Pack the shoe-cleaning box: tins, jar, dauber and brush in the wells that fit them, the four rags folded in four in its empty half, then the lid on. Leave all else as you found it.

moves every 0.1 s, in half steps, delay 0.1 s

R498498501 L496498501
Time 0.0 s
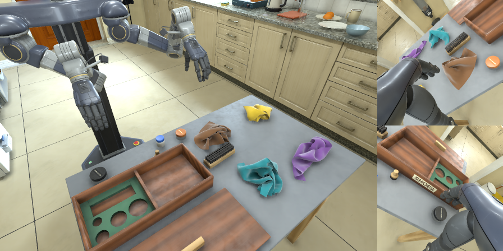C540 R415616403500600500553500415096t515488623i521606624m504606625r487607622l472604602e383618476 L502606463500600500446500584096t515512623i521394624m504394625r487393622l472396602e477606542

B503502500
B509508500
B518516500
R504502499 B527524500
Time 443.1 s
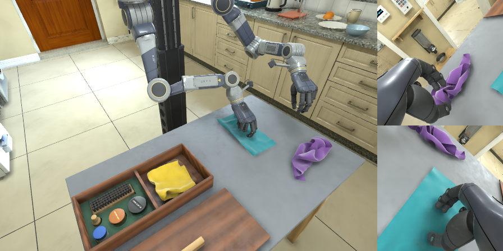C540 R559659428501600499555499416044t514517624i524576625m506576625r490540566l479539560e466609434 L607627424503596474488526596029t515475624i523431625m506431625r490459566l479461559e586606535

hold
hold
hold
Rt501509500i500491500m500491500
Rt501512500i500489500m500489500
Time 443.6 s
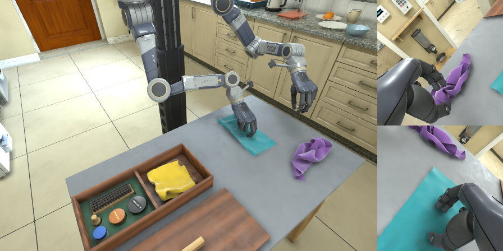C540 R559659428501600499555499416044t514517624i524576625m506576625r490540566l479539560e466609434 L607627424503596474488526596029t515475624i523431625m506431625r490459566l479461559e586606535

Rt501508500i500490500m500490500
Rt502515497i499495499m500495498r500500499l500500499
Rt503528492i498489497m499490496r500500497l500500497
Rt504535487i498486495m499486494
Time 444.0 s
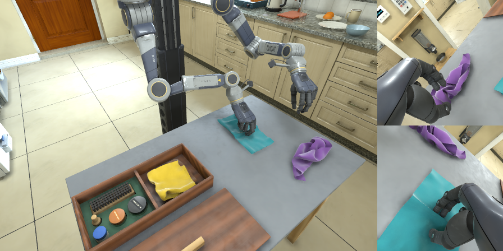C540 R559659428501600499555499416020t515529623i523564625m506564624r490540566l479539559e466609434 L607627424503596474488526596029t515475624i523431625m506431625r490459566l479461559e586606535

Ri499487496r500500497l501500497
Rt502514494m500492497r500500497
Rt501510497i499493499m500494499r500500497l501501498
Rt500505499i499495499m500496499r500500497l500500498
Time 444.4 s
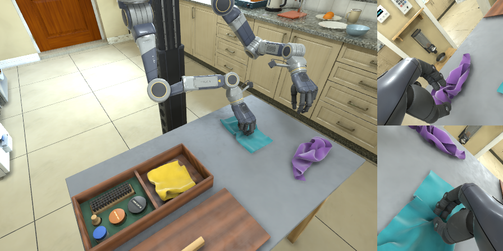C540 R559660428501600498554498416000t517544619i523559623m506558622r490540561l479539555e466609434 L607627424503596474488526596029t515475624i523431625m506431625r490459566l479461559e586606535

Rt500500501i500496500m500498500r500500497l500500498
Rt499498501i500497500m500499500l500500498
Rt499496502i500499500m500500501r500501498l500501498
Rt500500501i500498500m500498500
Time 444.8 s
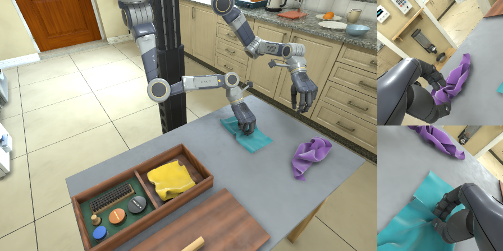C540 R559660428502600498554498416002t516540622i523557624m506557623r491541558l479540552e466609434 L607627424503596474488526596029t515475624i523431625m506431625r490459566l479461559e586606535

Rt501508498i500495499m500495499r499502499l500501500
Rt501511496i499494498m500494498l500501500
Rt501512496i499493498m500494498r499501499l500501499
Rr500501499
Rt501512495m499494497r500501499
Rt501513495i499492498m499493497
R495506504
R495498504
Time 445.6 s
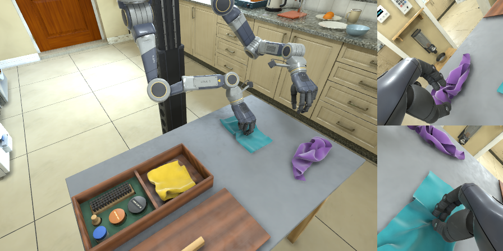C540 R559659428502600498554498416000t516541622i523556625m506555624r490543556l478542551e466609434 L607627424503596474488526596029t515475624i523431625m506431625r490459566l479461559e586606535

R495488504m500493497
R496478501t501514495i498492497m500493497
R498474501
R498474501t501515494m499492497
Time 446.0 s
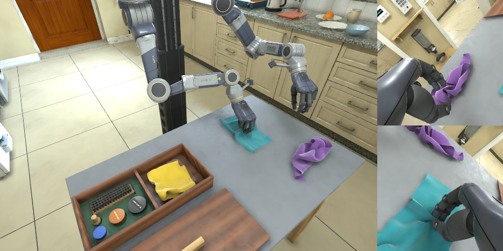C540 R559656428501600499554499416000t516541623i523555625m506555624r490543556l478542551e466609434 L607627424503596474488526596029t515475624i523431625m506431625r490459566l479461559e586606535

R498474501i499491497e504490488
R497472499
R496470499
R496464499499498498500t501516494m500492496
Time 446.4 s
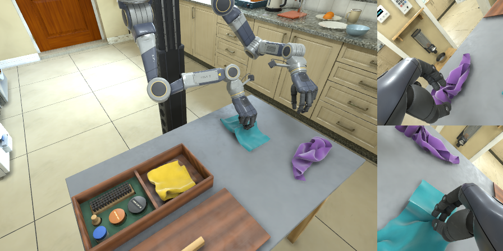C540 R559650428501600499555498416000t516540623i524555625m505554625r490543556l478542551e467607432 L607627424503596474488526596029t515475624i523431625m506431625r490459566l479461559e586606535

R496460499
R496456499498496501500i498491496
R496454499i498490496
R497456497500498500500
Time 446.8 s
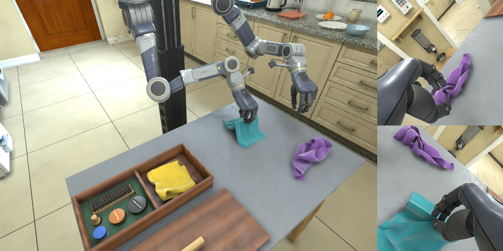C540 R558642428501600498556497417000t516541623i524555625m506555625r490543556l478542551e467606430 L607627424503596474488526596029t515475624i523431625m506431625r490459566l479461559e586606535

R497456499499498498500e505484484
R496454499499496498500
R493456498
R493460498500498500500
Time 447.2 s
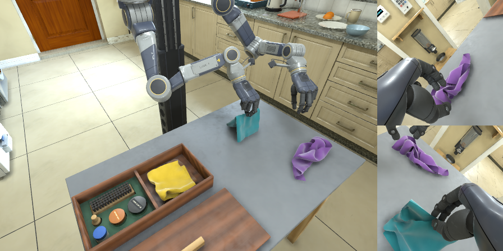C540 R558631427502600498558497419000t517541623i524555625m506555625r490543556l478542551e468602427 L607627424503596474488526596029t515475624i523431625m506431625r490459566l479461559e586606535

R494466496498494501500
R492476494498480501500
R488484489500470500500
R488492489501466497500e460496482
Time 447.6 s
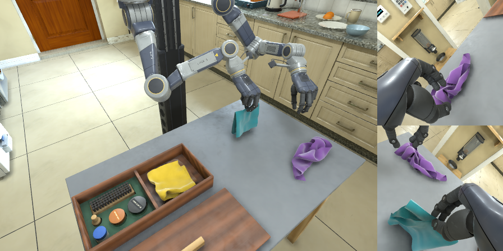C540 R556625425502600497569496427000t517541623i524555625m506555625r490543556l478542551e465601424 L607627424503596474488526596029t515475624i523431625m506431625r490459566l479461559e586606535

R488496489499466498500
R487496487500466500500
R486496490500466500500
R485496488499466498500
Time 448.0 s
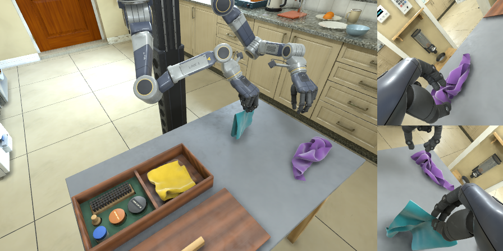C540 R554624423503600498585496448000t517541623i524555625m506555625r490543556l478542551e457600421 L607627424503596474488526596029t515475624i523431625m506431625r490459566l479461559e586606535

R487496487501466497500
R487496487502466499500
R487498487500466500500
R488498489500466500500e476482485
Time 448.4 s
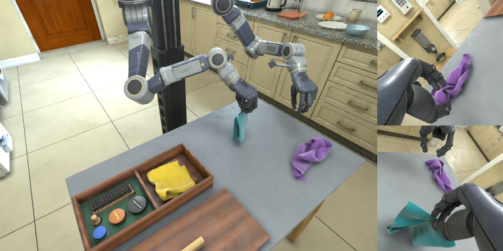C540 R552624420504600499595496469000t517541623i524555625m506555625r490543556l478542551e451599420 L607627424503596474488526596029t515475624i523431625m506431625r490459566l479461559e586606535

R488496489500466500500
R487496487500466500500
R488496489500466500500
R488496489500466500500
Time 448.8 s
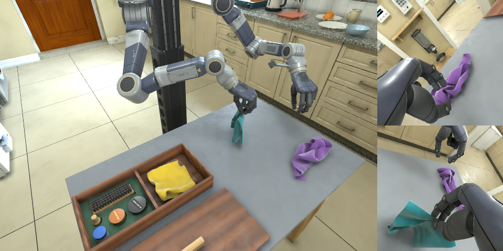C540 R549623417504600500600496498000t517541623i524555625m506555625r490543556l478542551e446595416 L607627424503596474488526596029t515475624i523431625m506431625r490459566l479461559e586606535

R487496487499466498500
R487496487499466498500
R488496489500466500500
R488498489500464500500e506482487
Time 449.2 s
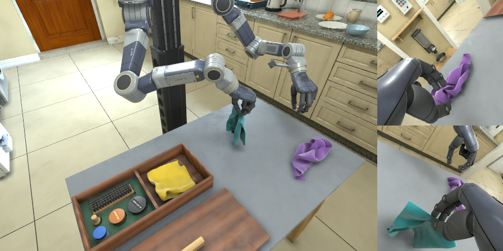C540 R547623415505600501598495521000t517541623i524555625m506555625r490543556l478542551e446593415 L607627424503596474488526596029t515475624i523431625m506431625r490459566l479461559e586606535

R488498489500464500500e508482487
R488496489500466500500e511484490
R489496491500470500500e514486491
R492498496500484500500
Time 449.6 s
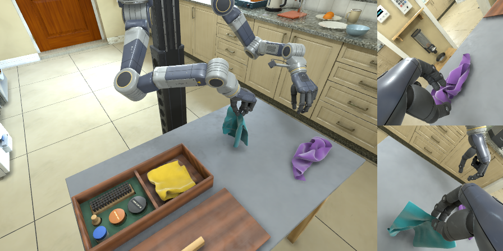C540 R545622412504600502587495549000t517541623i524555625m506555625r490543556l478542551e448588412 L607627424503596474488526596029t515475624i523431625m506431625r490459566l479461559e586606535

hold
R498498501
R498498501500500500500
hold
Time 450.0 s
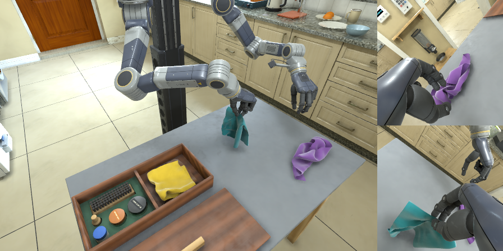C540 R545622412504600502586495550000t517541623i524555625m506555625r490543556l478542551e448588412 L607627424503596474488526596029t515475624i523431625m506431625r490459566l479461559e586606535

hold
hold
hold
hold
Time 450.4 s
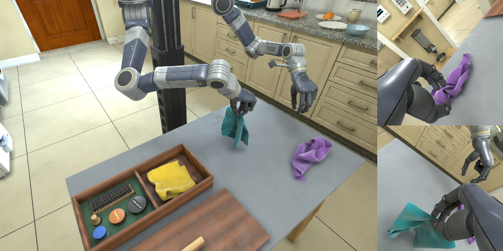C540 R545622412504600502586495550000t517541623i524555625m506555625r490543556l478542551e448588412 L607627424503596474488526596029t515475624i523431625m506431625r490459566l479461559e586606535

hold
hold
hold
hold
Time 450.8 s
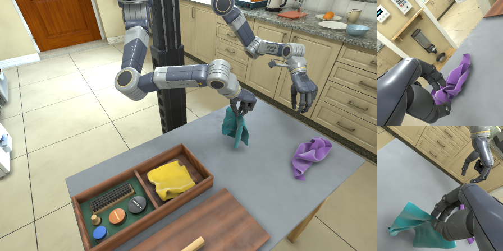C540 R545622412504600502586495550000t517541623i524555625m506555625r490543556l478542551e448588412 L607627424503596474488526596029t515475624i523431625m506431625r490459566l479461559e586606535

R475502481499498498500
R451506460497496497500
R442508452495496497500
R440508453495496497500
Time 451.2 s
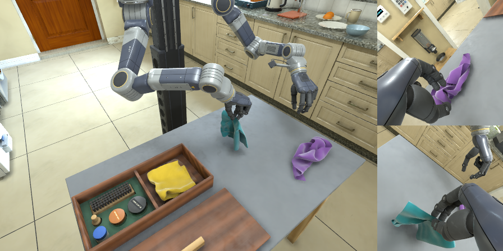C540 R538623406506600501585495552000t517541623i524555625m506555625r490543556l478542551e444589412 L607627424503596474488526596029t515475624i523431625m506431625r490459566l479461559e586606535

R442506454497496497500e467496503
R444506453497494499500e470492499
R447506455496494499500e475494502
R448506458495496497500e476498504
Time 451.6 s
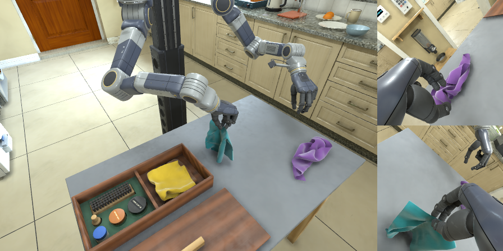C540 R525625395508600498583494555000t517541623i524555625m506555625r490543556l478542551e436590414 L607627424503596474488526596029t515475624i523431625m506431625r490459566l479461559e586606535

R450506464497498497500
R451506468499500496500
R454506471497500497500
R457508472497500497500
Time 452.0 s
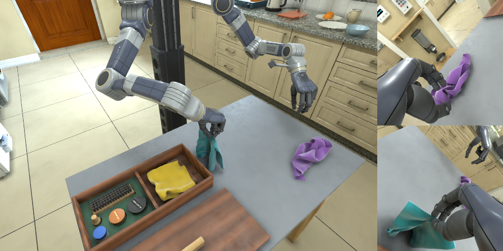C540 R515627386511599496583493556000t517541623i524555625m506555625r490543556l478542551e430590415 L606627424503596474488526596029t515475624i523431625m506431625r490459566l479461559e586606535

R458506474497500497500
R458506474497500497500
R458506474499502496500e480496505
R460508475499502496500
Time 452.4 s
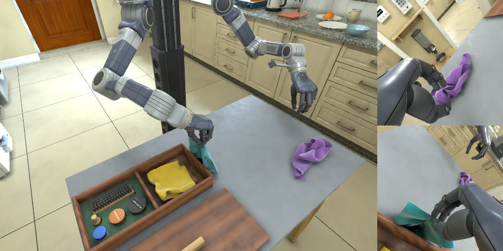C540 R504629379514599494582492556000t517541623i524555625m506555625r490543556l478542551e425591418 L607627424503596474488526596029t515475624i523431625m506431625r490459566l479461559e586606535

R461510477497500497500
R463510479499500496500
R466512480
R466512482499500498500
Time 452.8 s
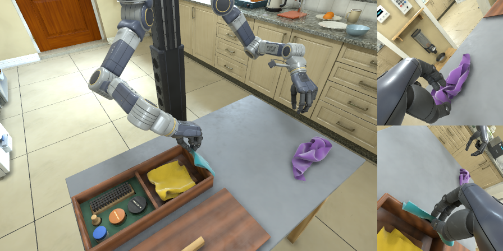C540 R497631374517598493583490556000t517541623i524555625m506555625r490543556l478542551e422591419 L606627424503596474488526596029t515475624i523431625m506431625r490459566l479461559e586606535

R466512482499500496500
R466512482499500496500
R466512482
R469512483499500498500e496492495
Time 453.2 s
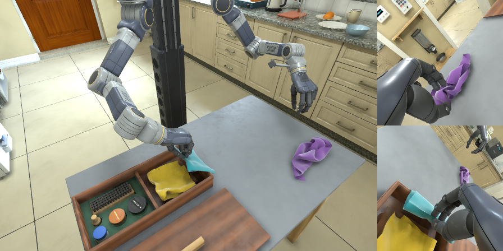C540 R490634370519598493582488556000t517541623i524555625m506555625r490543556l478542551e421592420 L606627424503596474488526596029t515475624i523431625m506431625r490459566l479461559e586606535

R473514484e498490494
R474514486499500498500
R477512487
R477512489497500499500
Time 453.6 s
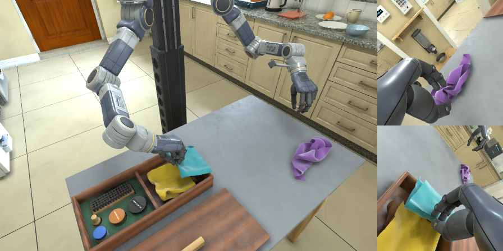C540 R484637366521598493582487556000t517541623i524555625m506555625r490543556l478542551e420590419 L606627424503596474488526596029t515475624i523431625m506431625r490459566l479461559e586606535

R480510490
R478512491499500498500
R480512490
R480512490
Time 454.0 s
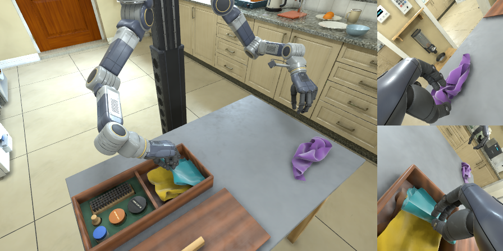C540 R479640363522597492582486556000t517541623i524555625m506555625r490543556l478542551e420590419 L606627424503596474488526596029t515475624i523431625m506431625r490459566l479461559e586606535

R482512489
R482512491499502498500
R483512493
R483514493497500499500
